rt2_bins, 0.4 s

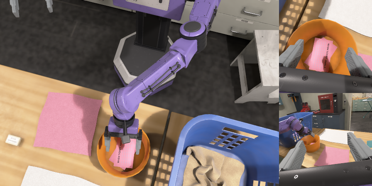R 445 -301 1239, 88 47 -7, 48 -88 6, 94. L 768 83 1026, 60 11 -79, 17 -98 0, 94. Camera 824 152 1884, -30 -7 -95, -27 96 1

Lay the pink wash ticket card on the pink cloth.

0 128 128 128 128 128 128 0 134 129 107 125 128 127 8
